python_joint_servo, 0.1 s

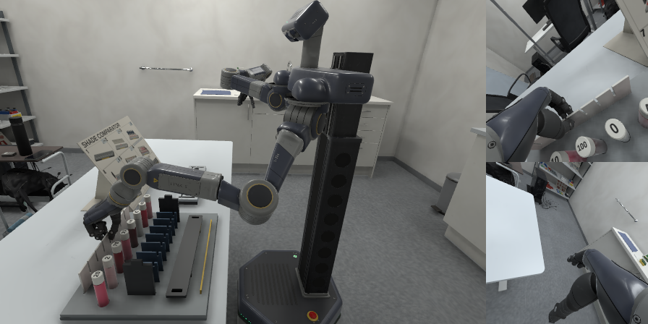R joints 40 103 84 86 -65 -93 -84, 222 -671 266, 0 0 -100, 77 -64 0, 96, tips 15 -12 123, 21 106 124, 4 106 125, -13 107 122, -28 104 102. L joints 51 60 -65 66 49 -61 6, 636 362 70, 0 0 -100, -100 0 0, 0, tips 15 -39 124, 24 -54 125, 6 -54 125, -10 -40 61, -21 -40 55. Torso joints 509. Base. Camera 288 955 550, -3 -92 -38, -100 2 4
right.servo_j([0.696, 1.793, 1.472, 1.500, -1.137, -1.630, -1.460])
right.gripper.move(0.096)
right.move_thumb(0.015, -0.012, 0.123)
right.move_index(0.021, 0.106, 0.124)
right.move_middle(0.004, 0.106, 0.125)
right.move_ring(-0.013, 0.107, 0.122)
right.move_little(-0.028, 0.104, 0.102)
left.servo_j([0.892, 1.054, -1.127, 1.152, 0.852, -1.063, 0.104])
left.gripper.move(0.000)
left.move_thumb(0.015, -0.039, 0.124)
left.move_index(0.024, -0.054, 0.125)
left.move_middle(0.006, -0.054, 0.125)
left.move_ring(-0.010, -0.040, 0.061)
left.move_little(-0.021, -0.040, 0.055)
torso.move(0.509)
base.move(0.000, 0.000, 0.000)

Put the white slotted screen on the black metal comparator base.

left.servo_j([0.892, 1.075, -1.113, 1.169, 0.860, -1.094, 0.113])
left.move_thumb(0.016, -0.049, 0.121)
left.move_index(0.023, -0.050, 0.123)
left.move_middle(0.006, -0.049, 0.123)
left.move_ring(-0.010, -0.040, 0.058)
left.move_little(-0.021, -0.040, 0.053)
